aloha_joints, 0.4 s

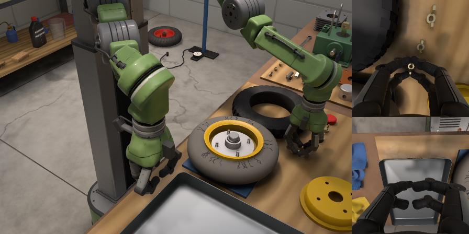R joints 38 -11 78 43 125 142 -3, 426 -466 978, 0 1 -100, 1 100 1, 0, tips 0 0 147, 18 11 108, -18 11 108, -18 -11 108. L joints -22 45 -1 41 32 -103 -126, 605 -13 833, 0 0 -100, 100 -1 0, 0, tips 20 7 145, 18 -6 145, -18 -8 146, -18 7 145. Torso joints 772. Base. Camera 770 -876 1566, -45 65 -61, 82 57 0
[-0.381, 0.791, -0.014, 0.715, 0.564, -1.806, -2.207, 0.00, 0.020, 0.007, 0.145, 0.018, -0.006, 0.145, -0.018, -0.008, 0.146, -0.018, 0.007, 0.145, 0.667, -0.195, 1.366, 0.746, 2.182, 2.480, -0.055, 0.00, 0.000, 0.000, 0.147, 0.018, 0.011, 0.108, -0.018, 0.011, 0.108, -0.018, -0.011, 0.108, 0.772, 0.000, 0.000, 0.000]

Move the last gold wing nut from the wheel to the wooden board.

[-0.381, 0.791, -0.014, 0.715, 0.564, -1.806, -2.207, 0.14, 0.018, 0.017, 0.146, 0.018, -0.016, 0.147, -0.018, -0.017, 0.147, -0.018, 0.016, 0.146, 0.667, -0.195, 1.366, 0.746, 2.182, 2.480, -0.056, 0.00, 0.000, -0.001, 0.147, 0.018, 0.011, 0.108, -0.018, 0.012, 0.109, -0.018, -0.012, 0.108, 0.772, 0.000, 0.000, 0.000]
